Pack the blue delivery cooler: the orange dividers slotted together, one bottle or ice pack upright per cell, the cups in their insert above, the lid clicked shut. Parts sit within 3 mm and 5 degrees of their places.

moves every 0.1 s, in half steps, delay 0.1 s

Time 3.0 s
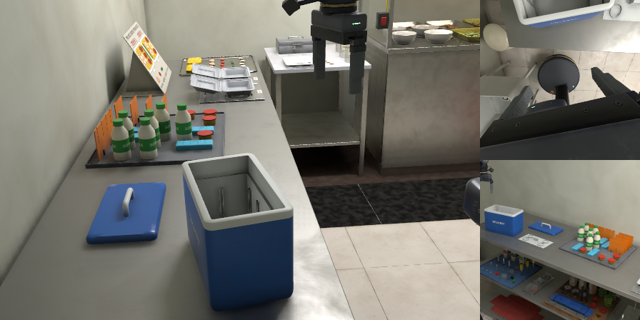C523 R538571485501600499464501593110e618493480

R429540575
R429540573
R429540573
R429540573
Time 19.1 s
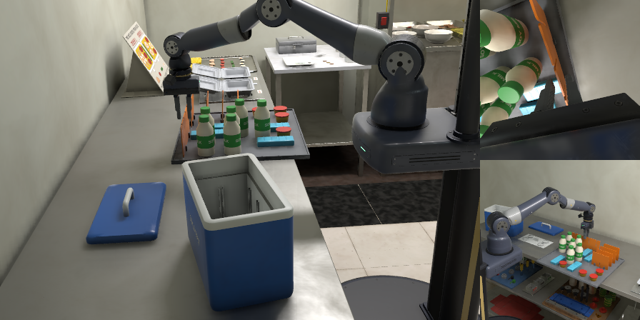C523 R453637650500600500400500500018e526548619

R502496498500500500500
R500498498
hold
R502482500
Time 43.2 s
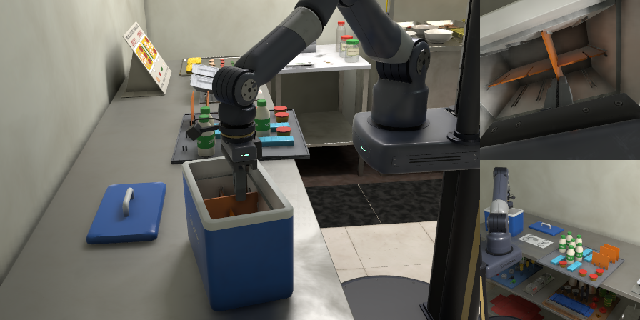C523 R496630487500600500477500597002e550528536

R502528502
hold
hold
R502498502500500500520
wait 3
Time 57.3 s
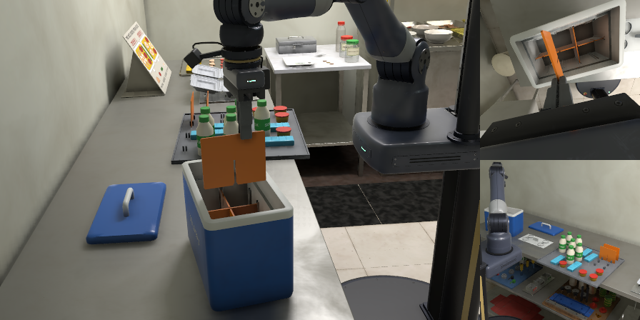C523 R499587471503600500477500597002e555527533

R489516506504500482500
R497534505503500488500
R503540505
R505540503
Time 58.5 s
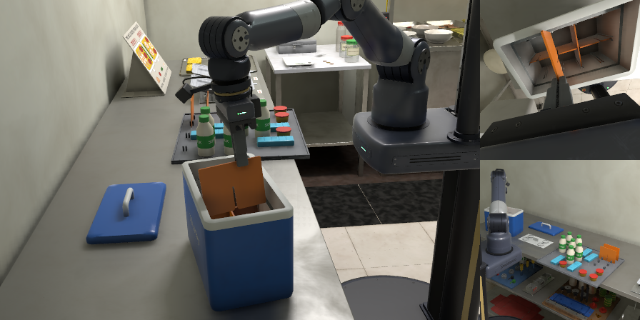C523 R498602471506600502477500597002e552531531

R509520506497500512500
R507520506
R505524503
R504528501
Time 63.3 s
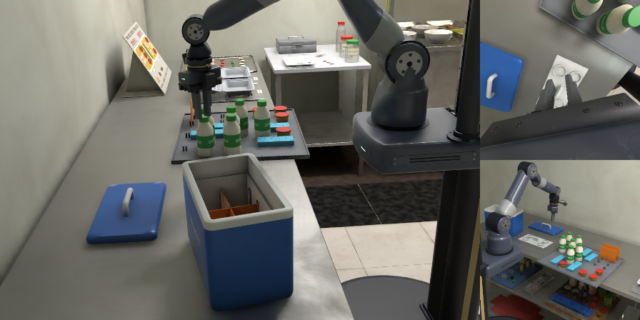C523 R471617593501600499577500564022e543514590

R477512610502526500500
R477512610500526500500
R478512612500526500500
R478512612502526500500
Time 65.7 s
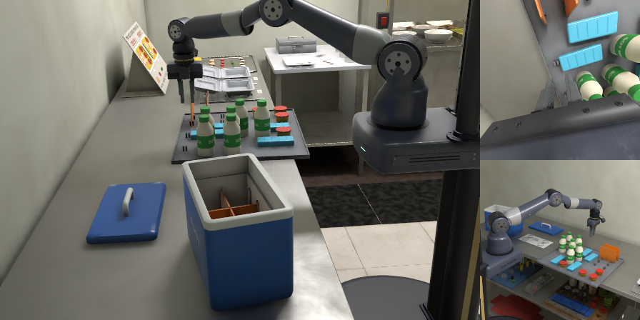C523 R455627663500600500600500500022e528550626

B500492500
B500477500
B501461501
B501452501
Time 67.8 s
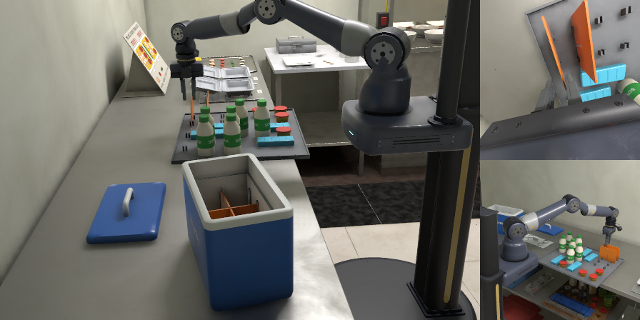C523 R454636694500600500600500499022e526553657

R502498498
R502498500
hold
R502498500500500500478
hold
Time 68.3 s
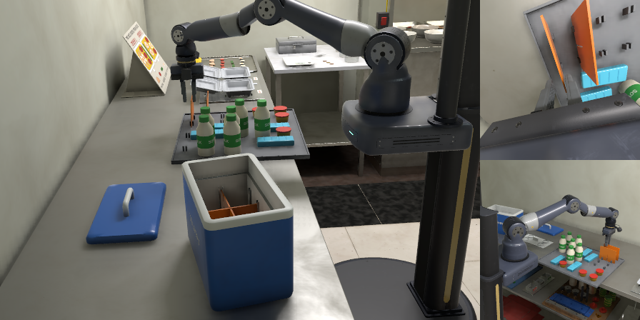C523 R454636694500600500600500499018e526553657

R502498498
hold
R502494498
R502472500
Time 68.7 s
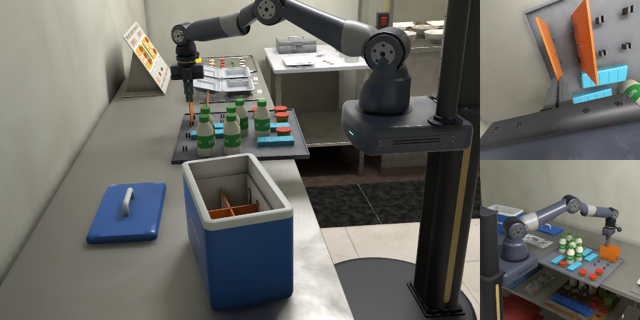C523 R454636694500600500600500499002e526553657

R502444498500498500500
R504416493500490502500
R506402483500482502500
R510400461500476500500
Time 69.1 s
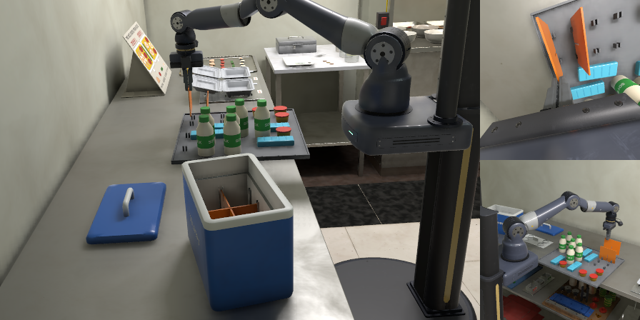C523 R454620692499600500600501506002e529545655

R515410442500474498500
R519426422500472498500
R522444409500472500500
R523464401500474500500
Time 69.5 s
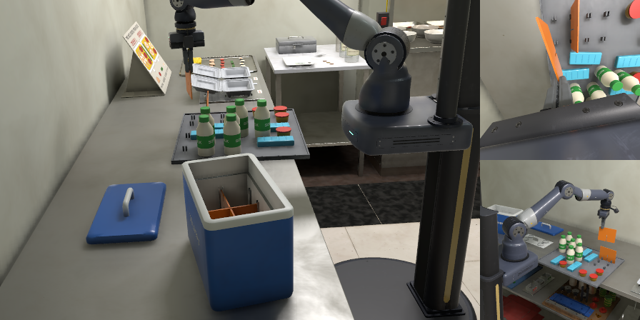C523 R457604677500600500596500526002e534528645

R525476393498474500500
R527484391498474500500
R525486393500476500500
R525486393500476500500
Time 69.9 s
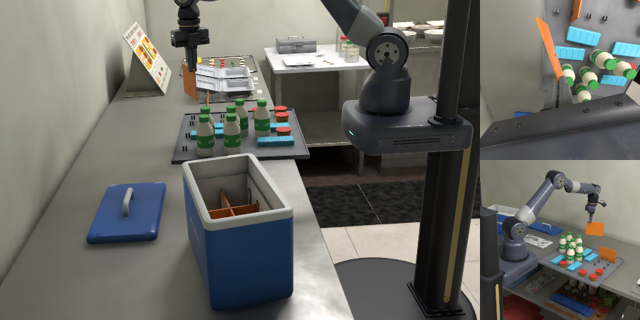C523 R463600654500600500590500544002e541516633

R525486395500476500500
R525486395498476500500
R525486393498476500500
R525486393500476500500
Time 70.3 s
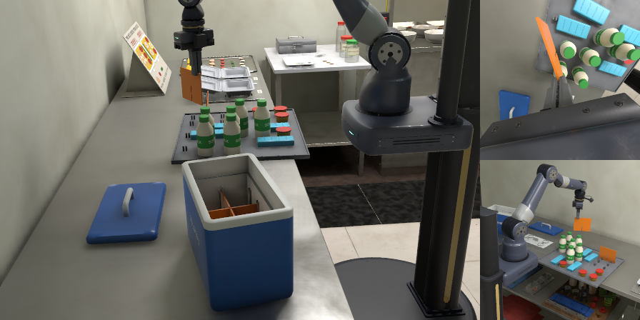C523 R467598631500600500580500560002e546510623

R527486393500476500500
R525488395498476500500
R525488395498476500500
R525488395500476500500
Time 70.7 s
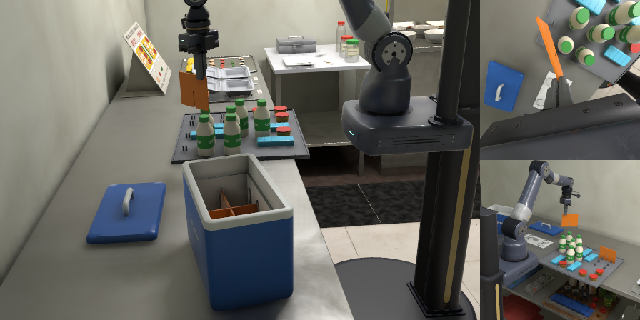C523 R473595607500600500568500574002e551506613

R525486395500476502500
R525486393498476500500
R527486393498476500500
R525488395500476500500
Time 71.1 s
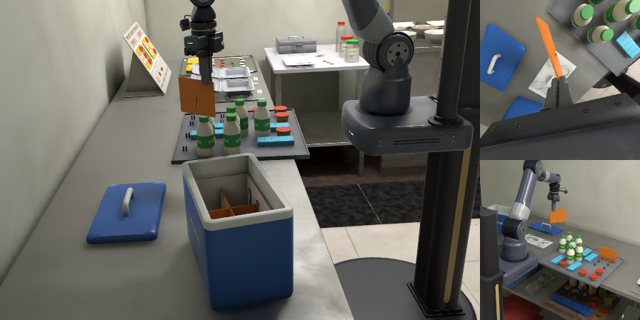C523 R478593584500600500553500585002e554505604

R525486395500476500500
R525488395498476500500
R527488395498476500500
R526488397500476500500
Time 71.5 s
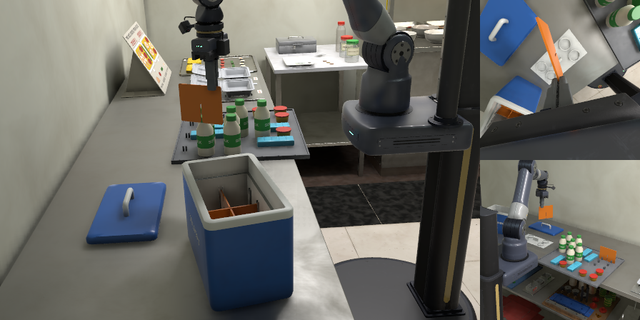C523 R483590561500600500537500593002e556506595

R524486397500476502500
R524488397498476502500
R525486393498476500500
R527486395500476500500
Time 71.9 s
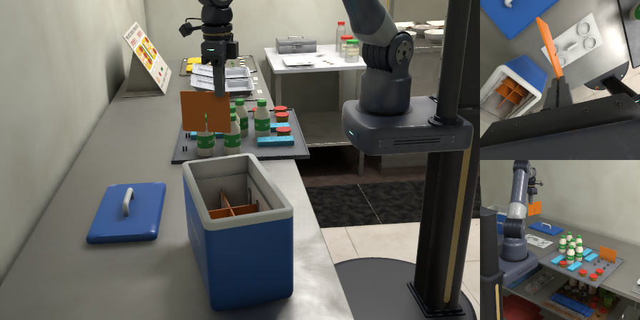C523 R488588538500600500520500598002e556510584

R527488393500476500500
R524488397498474500500
R524490399498472500500
R524494405498468502500
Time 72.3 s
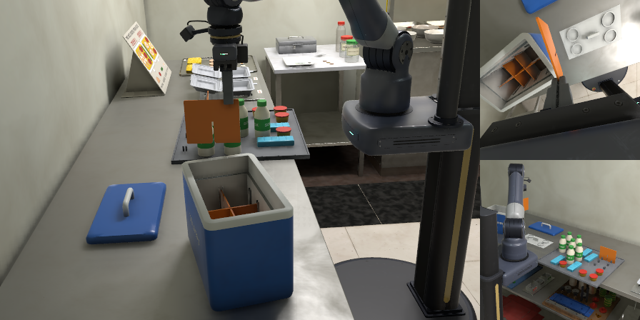C523 R493586515500600500500500600002e554518572

R522500415500466502500
R514504446500470500500
R507508475498478500500
R503504495498488500500
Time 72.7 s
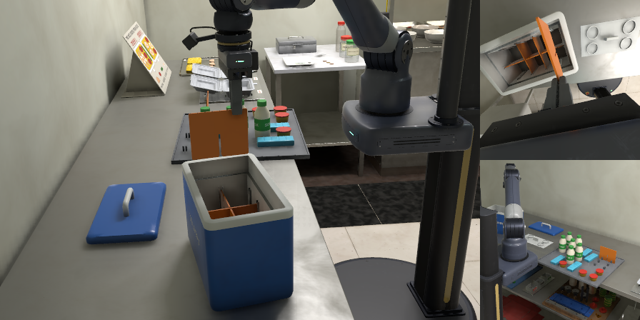C523 R496587501500600500479500598002e553526564

hold
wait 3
R501498504
R501498506
hold
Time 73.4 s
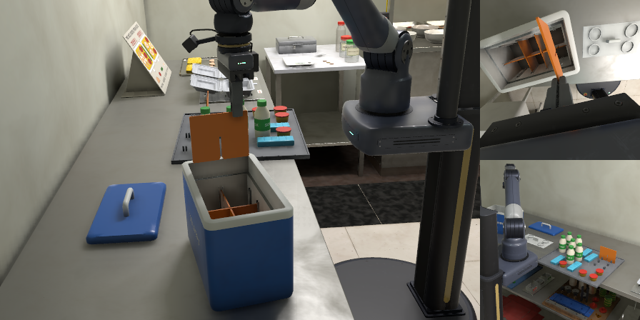C523 R496587501500600500477501597002e553526564

hold
hold
R495496503502500492500
R491498504506500483500
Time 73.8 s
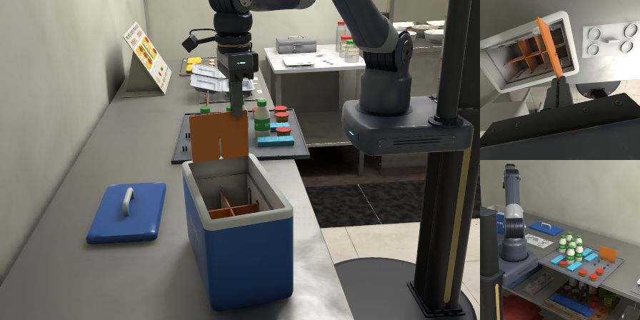C523 R495587502502600500477501597002e552527563

R491518504506500483500
R497536503502500490500
R503540505501500496500
R505538503
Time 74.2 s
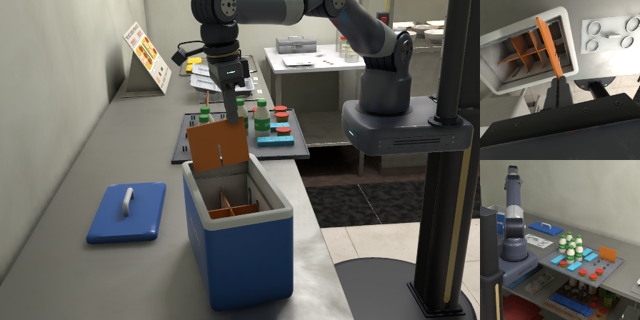C523 R494593502511599503477500597002e547536561

R503532503
R502524502
R496514501
R492508498
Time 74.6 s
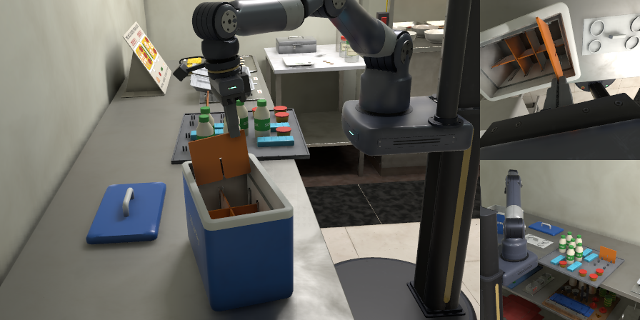C523 R494599502511599503477500597002e547536560

R498506500499500506500
R507508504497500512500
R511516504495500515500
R511520504495500515500
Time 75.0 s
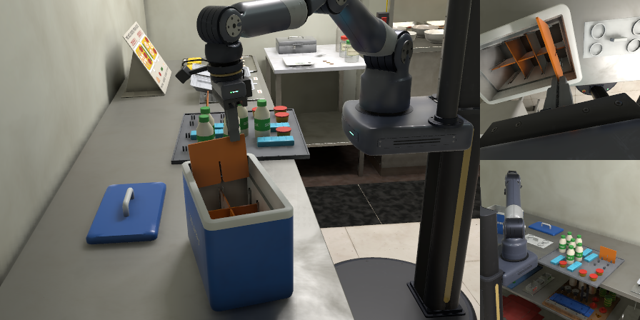C523 R495601502505600501477500597002e550531562

R509524504497500512500
R507520506
R503524503
R503528503
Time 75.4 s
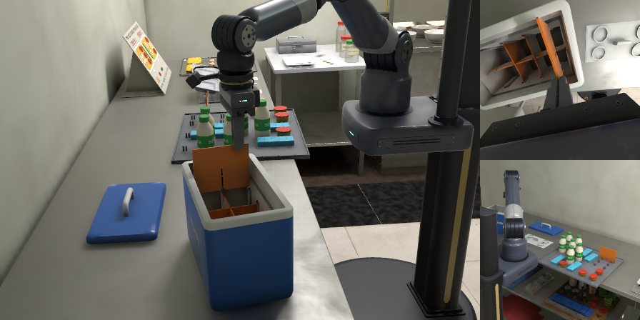C523 R496607503500600500477500597002e552528563

R502534500
R502540502
R502550502
R503560503
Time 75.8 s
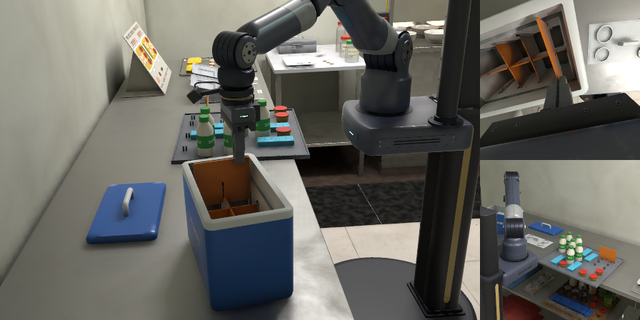C523 R496616502500600500477500597002e551531561

R502562502
R502562502
R502556502
R502548502
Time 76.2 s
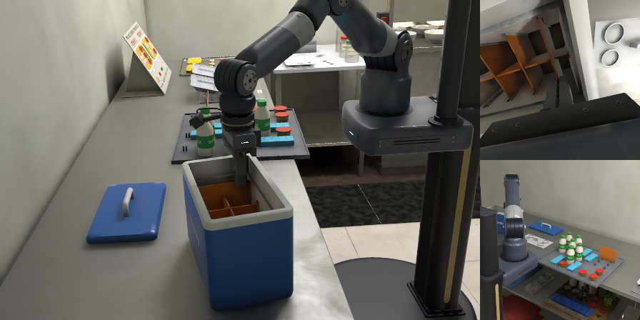C523 R496630502500600500477500597002e549536559

R502526502
hold
R502498502
hold
R502498502500500500520
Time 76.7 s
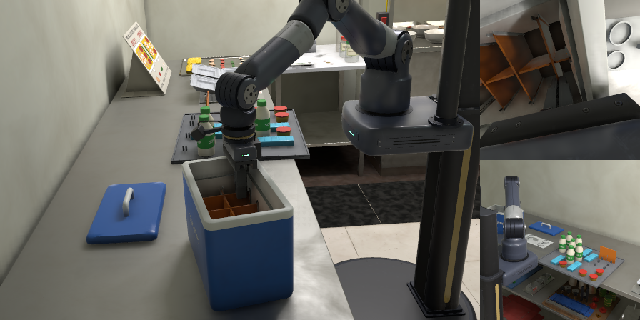C523 R496633502500600500477500597002e548538558

hold
hold
hold
hold
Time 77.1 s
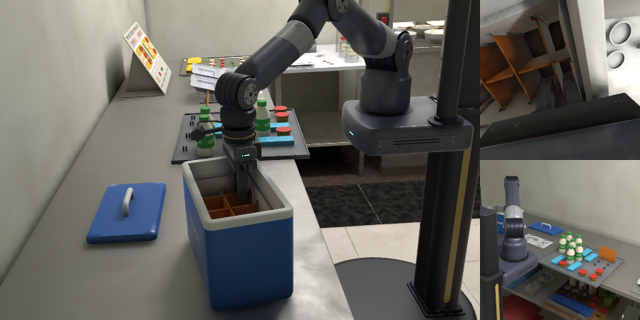C523 R496633502500600500477500597022e548538558

hold
R502494502
R502470502
R502444502
R502426502
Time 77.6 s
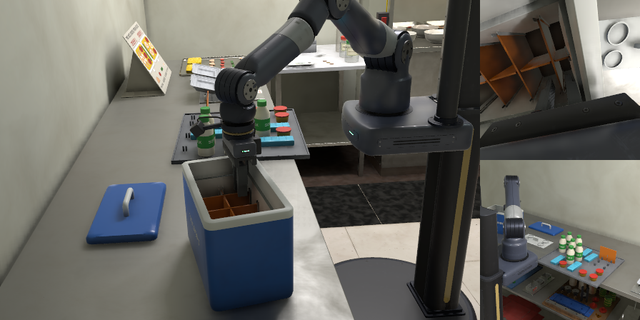C523 R496628502500600500477500597022e549535559

R501422504
R501422506500502500500
R501428515500508500500
R496448546500520500500
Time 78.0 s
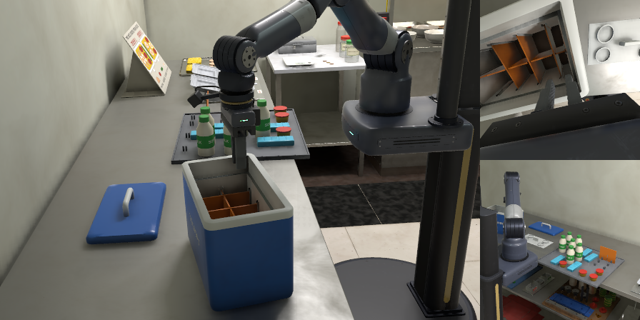C523 R496612504500600500480500598022e552528563

R490470584500530500500
R485484607500532500500
R486492612500530500500
R486498612500530500500
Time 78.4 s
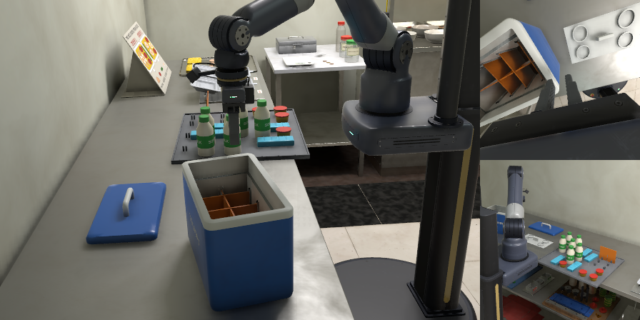C523 R493607524500600500502500600022e553517575

R486502614500528500500
R485504616500526498500
R486504614500526498500
R484506613500526500500
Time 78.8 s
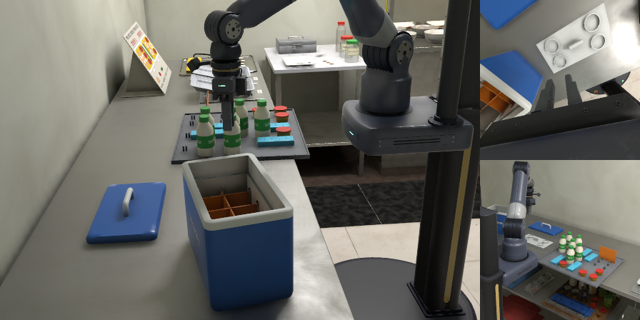C523 R490608548500600499522500597022e554510587

R484506611502524500500
R485506616502526500500
R485508616500526500500
R486508614500524500500
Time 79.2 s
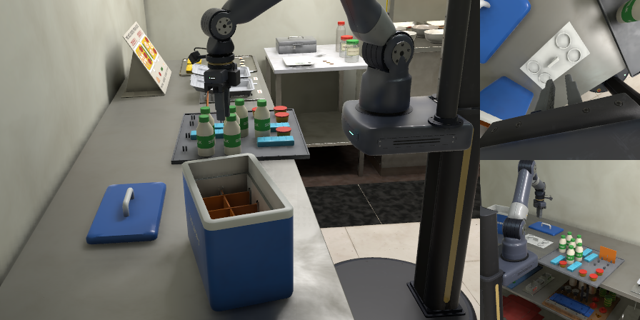C523 R486610572500600499540500591022e553507598

R486508614502524500500
R486508612502524500500
R486510612500522500500
R484510613500522500500
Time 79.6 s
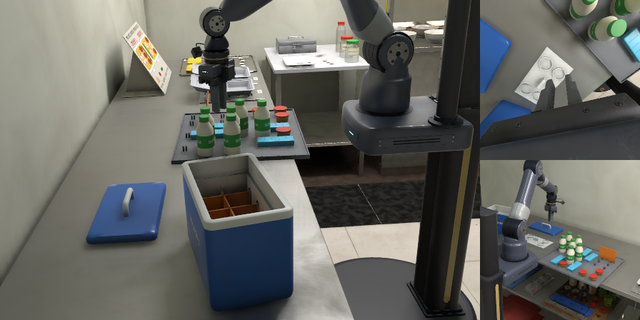C523 R483612596500600499556500583022e552506608

R486510614502524500500
R486510612502524500500
R486510612500524500500
R486512614500524500500
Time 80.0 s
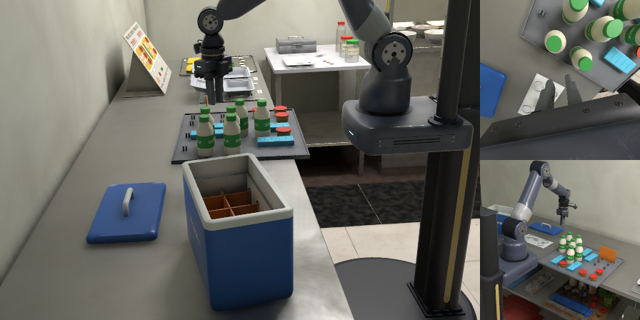C523 R479615620500600499570500572022e549508619

R486512612502524500500
R486512612502524500500
R487510610502524500500
R487510610500524500500
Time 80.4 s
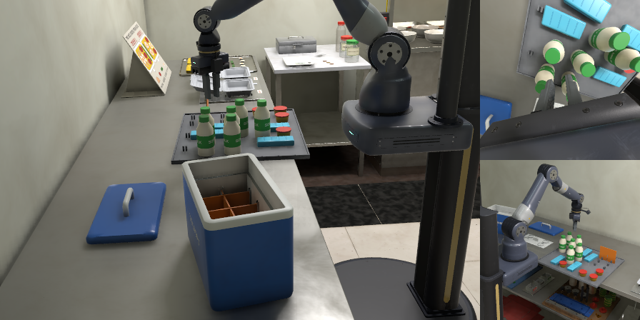C523 R476618644501600500582500558022e545512630

R484510611500524502500
R485512609502524500500
R486512612502526500500
R486512612502526500500
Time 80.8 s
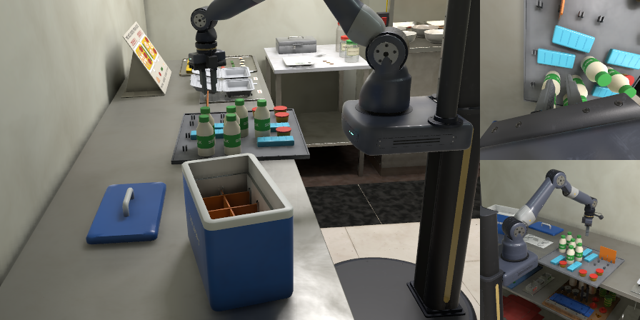C523 R473620668500600500591500542022e541519642

R486512612500526500500
R487514608500526500500
R487516610502528500500
R487516610502532500500
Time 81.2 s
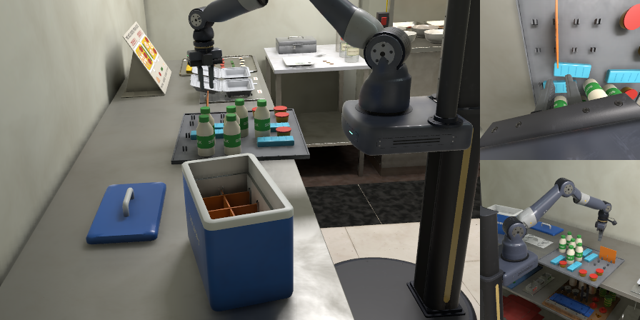C523 R469624692501600500597499523022e537531654

R488516604502532500500
R491516578500528502500
R494512546500522502500
R498504520502512500500
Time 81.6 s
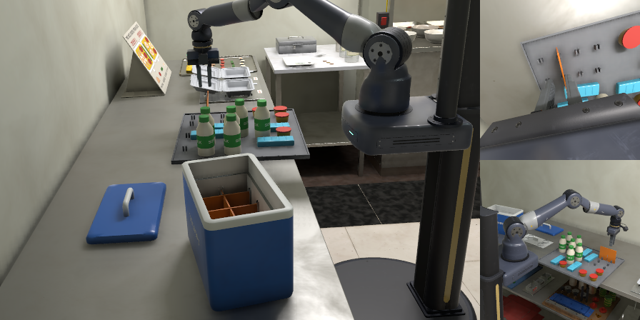C523 R467627709500600499600500502022e534545664

R501500504
hold
hold
hold
hold
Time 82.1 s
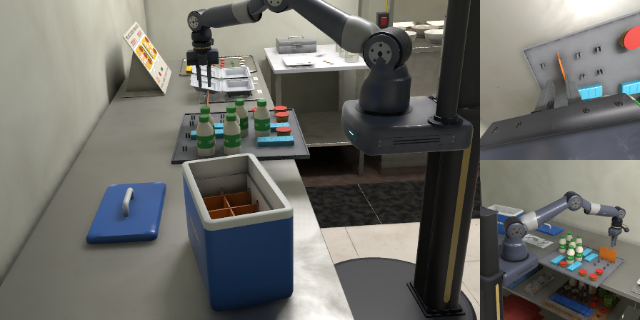C523 R467628710501600500600499500022e534545664

R501498496
R501498494
hold
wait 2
R505516497
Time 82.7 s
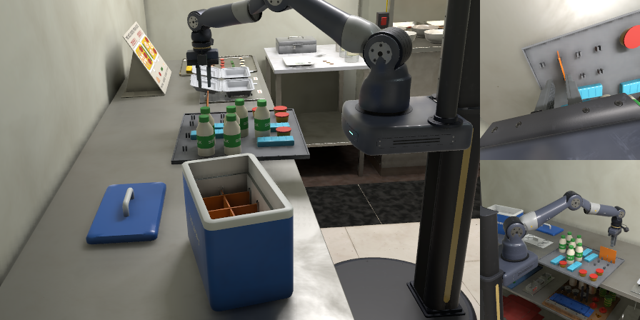C523 R467628710500600500600500500022e534545664

R508534493
R508538493
R503532497500500502500
R500518500
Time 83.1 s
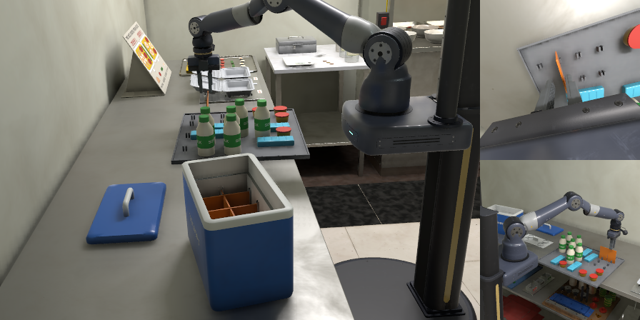C523 R468634709500600500600500500022e533546664

hold
R502498498
hold
R502498498500500500478
hold
